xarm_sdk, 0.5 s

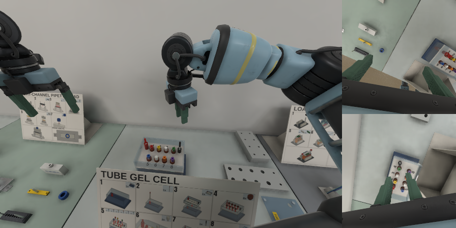R 461 -105 1156, 4 -11 -99, -97 -24 -1, 30. L 504 298 1201, 0 0 -100, 0 -100 0, 110. Base. Camera 155 -14 1406, 79 -13 -60, -17 -99 0
right.set_servo_cartesian([461.5, -104.6, 1155.6, -179.5, -6.5, -76.1])
right.set_gripper_position(229)
left.set_servo_cartesian([504.4, 298.2, 1200.6, 179.9, -0.1, 0.0])
left.set_gripper_position(850)
base.move(0.0, 0.0, 0.0)

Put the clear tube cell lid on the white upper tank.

right.set_servo_cartesian([462.1, -104.4, 1155.6, -179.7, -6.2, -76.1])
base.move(-27.4, 32.8, -3.4)
